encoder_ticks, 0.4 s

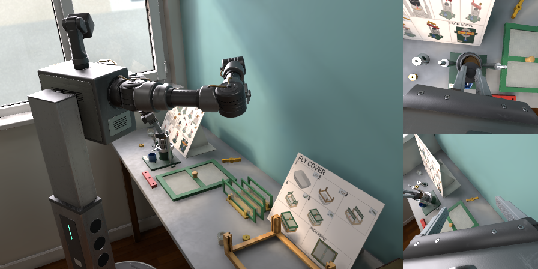R joints 89 80 -76 116 -60 4 -86, 524 -414 383, 55 38 -74, 57 -82 0, 110. L joints 82 14 -100 115 -69 -33 -32, 471 27 179, 32 -25 -91, -60 -80 0, 21. Torso joints 854. Base. Camera -925 -1329 1002, 72 56 -41, 58 -81 -7
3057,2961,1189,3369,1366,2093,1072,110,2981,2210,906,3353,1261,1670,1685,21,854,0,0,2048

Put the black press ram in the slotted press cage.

3058,2962,1189,3371,1365,2093,1074,110,2976,2198,912,3307,1277,1680,1648,12,854,0,0,2048
